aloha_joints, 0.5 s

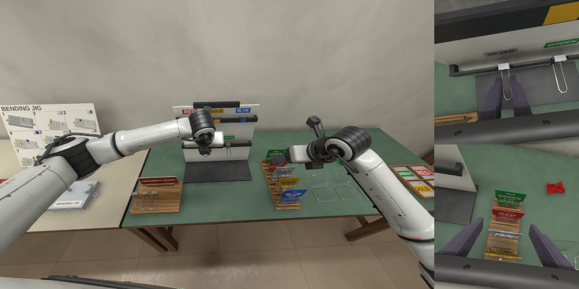R joints 33 37 -30 113 -143 92 29, 539 -225 911, 50 8 -86, 17 -99 0, 93. L joints 68 25 -77 95 -135 90 75, 565 108 895, 43 9 -90, 16 -99 -2, 17. Torso joints 385. Base. Head 7 45. Camera 151 9 1357, 71 8 -70, 12 -99 0
[1.190, 0.434, -1.339, 1.665, -2.356, 1.569, 1.314, 0.13, 0.574, 0.644, -0.521, 1.977, -2.494, 1.605, 0.510, 0.73, 0.385, 0.000, 0.000, 0.000, 0.117, 0.779]

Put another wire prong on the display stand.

[1.197, 0.438, -1.334, 1.694, -2.349, 1.593, 1.329, 0.22, 0.574, 0.645, -0.521, 1.978, -2.493, 1.605, 0.510, 0.73, 0.385, 0.000, 0.000, 0.000, 0.116, 0.779]
